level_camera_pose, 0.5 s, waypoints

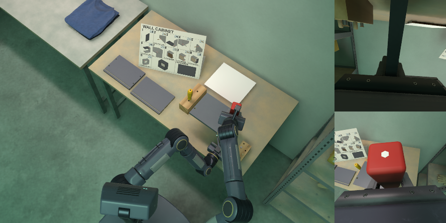R 257 1454 719, 27 63 72, 93 1 -36, 42. L 268 1799 724, 65 1 76, -76 1 65, 16. Base. Camera 1924, -4 89 45, 100 4 0
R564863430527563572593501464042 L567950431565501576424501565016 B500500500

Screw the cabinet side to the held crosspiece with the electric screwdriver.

R564866430527564572593501464032 L567949431565500576424500565000
